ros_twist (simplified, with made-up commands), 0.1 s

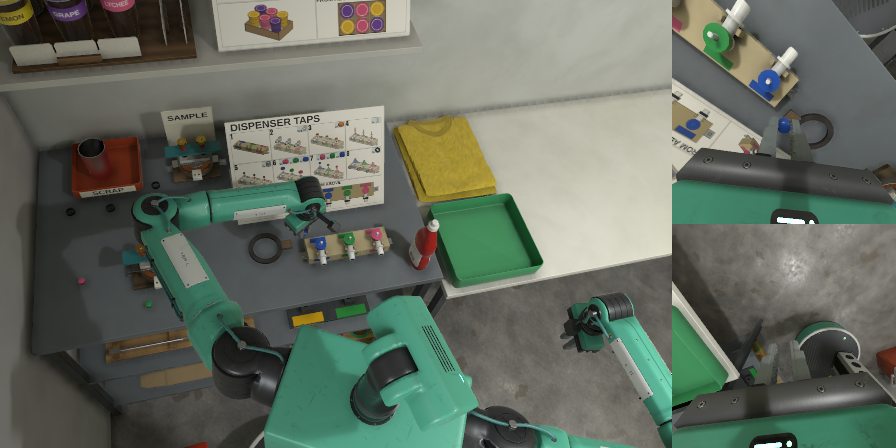R 452 -478 167, -1 0 -100, -95 -30 0, 17. L 565 269 120, 6 4 -100, -86 51 -3, 16. Base. Camera -205 86 1453, 53 6 -85, 28 -96 10

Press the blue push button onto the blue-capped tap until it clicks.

right_twist: {linear: {x: 0.000, y: -0.004, z: -0.002}, angular: {x: 0.00, y: 0.00, z: 0.00}}
right_gripper: {position: 0.017}
left_twist: {linear: {x: 0.012, y: -0.134, z: -0.010}, angular: {x: 0.04, y: -0.03, z: 0.05}}
left_gripper: {position: 0.007}
cmd_vel: {linear: {x: 0.000, y: 0.000}, angular: {z: 0.00}}
